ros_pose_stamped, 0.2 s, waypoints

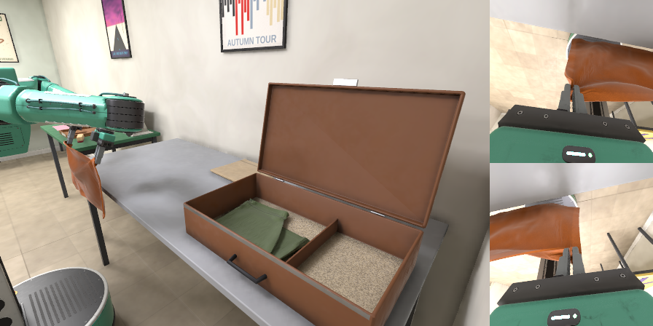R 322 -198 984, -43 0 -90, 0 -100 0, 6. L 322 224 986, -42 1 -91, -1 -100 0, 6. Base. Camera 27 -1348 1345, 66 66 -35, 70 -71 -1
right_pose: {position: {x: 0.3218, y: -0.1980, z: 0.9844}, orientation: {x: 0.976, y: 0.002, z: -0.218, w: 0.001}}
right_gripper: {position: 0.0061}
left_pose: {position: {x: 0.3221, y: 0.2236, z: 0.9862}, orientation: {x: -0.976, y: 0.003, z: 0.216, w: 0.002}}
left_gripper: {position: 0.0056}
base: {forward: 0.0000, left: 0.0000, turn_left: 0.000}

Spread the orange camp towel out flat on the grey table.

right_pose: {position: {x: 0.3219, y: -0.1981, z: 0.9845}, orientation: {x: 0.976, y: 0.002, z: -0.218, w: 0.001}}
right_gripper: {position: 0.0073}
left_pose: {position: {x: 0.3221, y: 0.2237, z: 0.9863}, orientation: {x: -0.976, y: 0.003, z: 0.216, w: 0.003}}
left_gripper: {position: 0.0073}
base: {forward: -0.0001, left: -0.0002, turn_left: 0.000}
